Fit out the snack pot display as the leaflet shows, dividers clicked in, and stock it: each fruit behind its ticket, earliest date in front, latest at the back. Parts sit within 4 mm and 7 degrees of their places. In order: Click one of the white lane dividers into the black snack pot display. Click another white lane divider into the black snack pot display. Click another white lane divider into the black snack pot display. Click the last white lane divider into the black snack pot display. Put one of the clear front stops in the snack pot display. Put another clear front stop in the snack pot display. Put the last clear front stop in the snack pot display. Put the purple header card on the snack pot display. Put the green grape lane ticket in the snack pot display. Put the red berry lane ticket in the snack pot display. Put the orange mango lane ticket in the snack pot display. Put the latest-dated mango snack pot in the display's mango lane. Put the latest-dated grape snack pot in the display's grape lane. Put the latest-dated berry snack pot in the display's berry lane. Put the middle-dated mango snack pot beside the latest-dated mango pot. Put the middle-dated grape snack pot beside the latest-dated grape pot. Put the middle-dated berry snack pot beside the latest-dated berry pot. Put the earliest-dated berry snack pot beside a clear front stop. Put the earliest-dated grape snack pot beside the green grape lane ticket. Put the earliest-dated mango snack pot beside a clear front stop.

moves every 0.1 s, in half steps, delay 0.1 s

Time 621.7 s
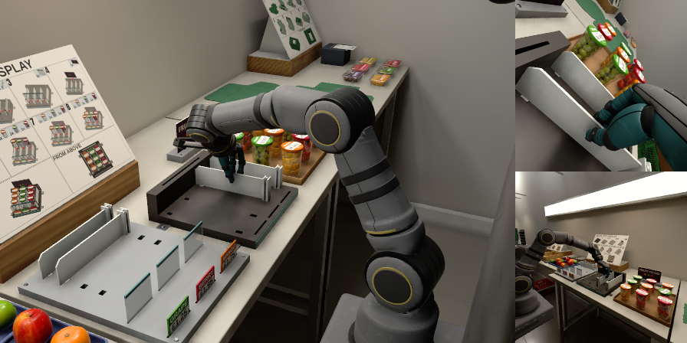C527 R490635513508599508546489588000t513532605i518544606m504545605e534570436

hold
R500504500t502511496i499493498m500496498
R500510500t503521490i498486494m500492496
R499514501t505532481i497478488m501488493
R500518503t506533480i497476487
R499520501i497477486
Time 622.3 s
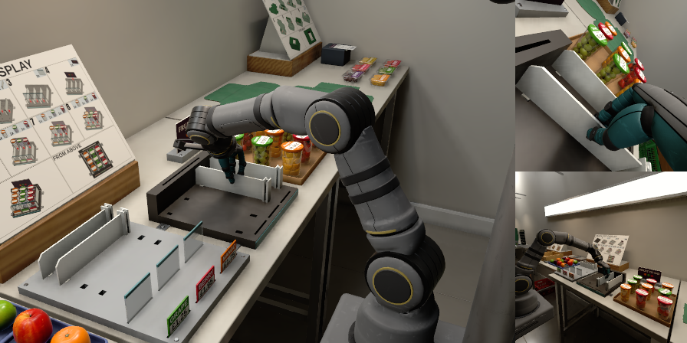C527 R490636513508599508546489588000t513534604i518543606m502544605e534570436

R500520500
R500520500
Rt505532480i497476486m503489494
R500510503
R500502503
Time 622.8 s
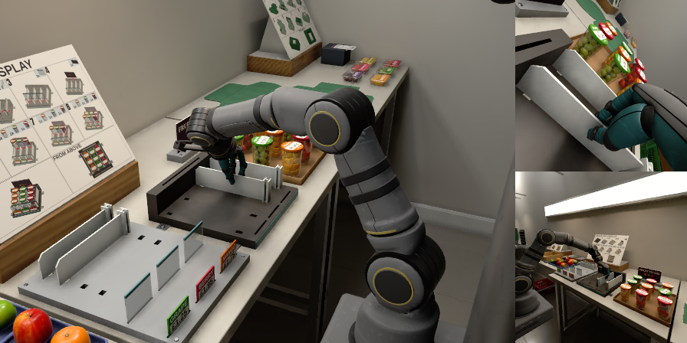C527 R490636513508599508546489588000t512534604i518543605m502544604e533570436

R500496503
R500492503
hold
hold
hold
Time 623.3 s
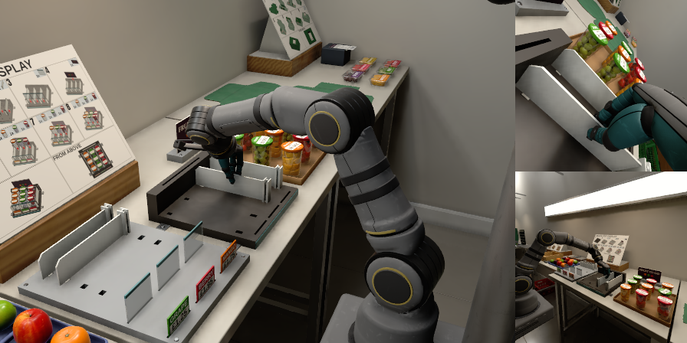C527 R490636513508599507546490588000t513534604i518543605m507544605e534570436

R499496501t502518492i498487494m498494497
Rt500501500i500499500m500499500
Rt500499500i500501500m500501500
R497498503t500499500i498502500m501502500
Rt500499499i500503499m501502499
Rt500499499i500503499m501503499
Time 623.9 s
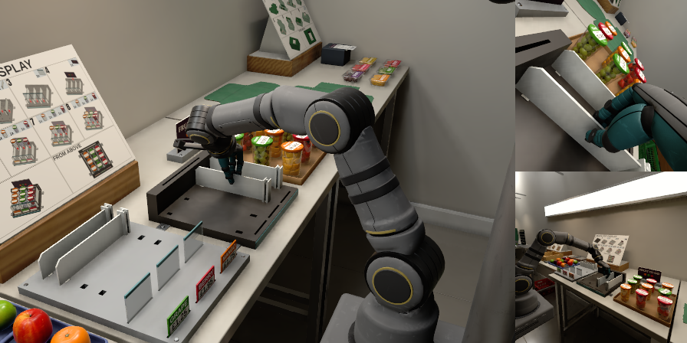C527 R490636513508599508546489588002t513531604i519545606m507546605e534570436

Rt500493500i499509500m499508501
Rt500493500i499508500m498507501
R500492500t500495501
R500462500m497502500
R492436491499494499500
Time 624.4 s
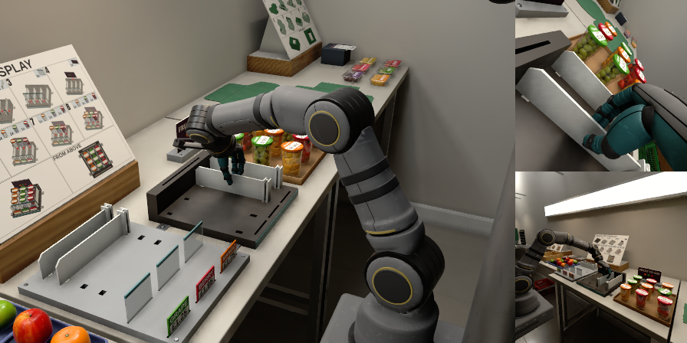C527 R490635513508599508546489588017t513524604i518553605m506554605e534570436

R468434467497474500500
R438450440497454500500
R416474420494438500500
R407488411494432500500
R405498409494430500500
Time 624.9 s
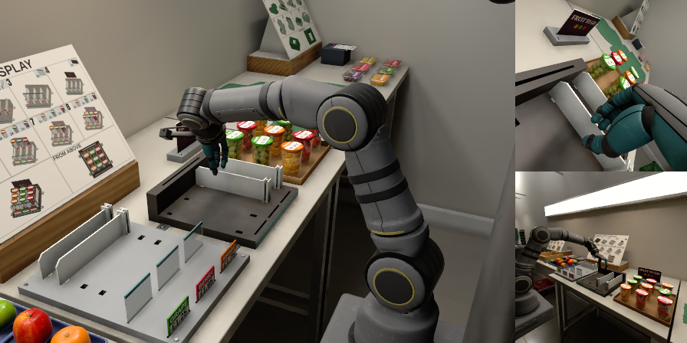C527 R479624503506600507520492598018t513524605i518554605m504554605e537566431

R405500409494430500500
R403500407494430500500
R402500409493428501500
R402500409493428501500
R403502410493428501500e491506506
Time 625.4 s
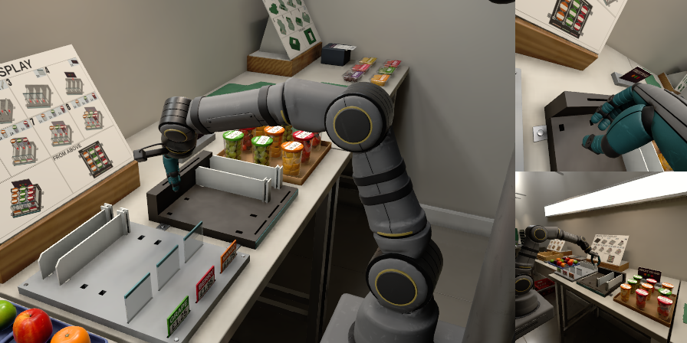C527 R458624483503600506468496595018t513524605i518554605m504554605e539565427

R403502410494430503500e484510513
R403504410494430503500
R403506410493430501500
R405510411493430501500
R416512423493438501500
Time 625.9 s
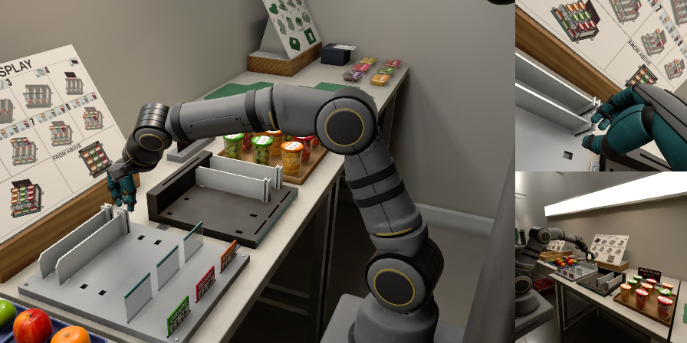C527 R437625463501600503424499565018t513524605i518554605m504554605e535567429

R431510439496450501500
R458508463497470503500
R482504484499486501500
hold
hold
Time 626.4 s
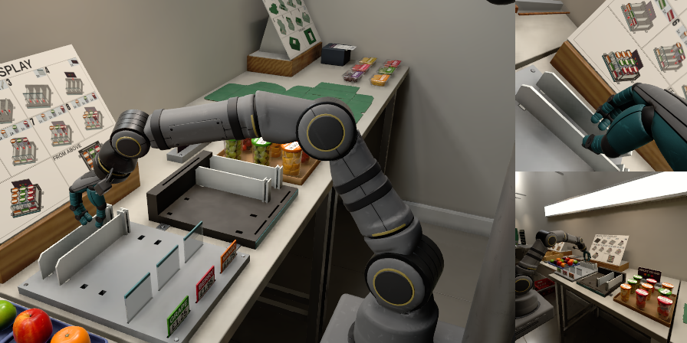C527 R426627452500600501409500542018t513524605i518554605m504554605e528572432

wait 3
R500498503
hold
hold
R499502501
R500520500
R500540500t500504500i500498500m500497500
R501554501t500507500i500496500m500495500
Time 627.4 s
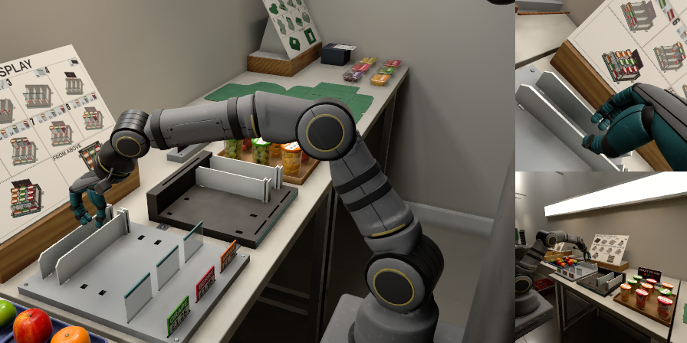C527 R426628452500600500409500542018t513524605i518554605m504554605e528572432

R500552500m500495500
R500536500t500506500i500496500m500495500
Rt500506500i500496501m500495500
Rt500506500i500496500m500495500
Ri500494500m500494500
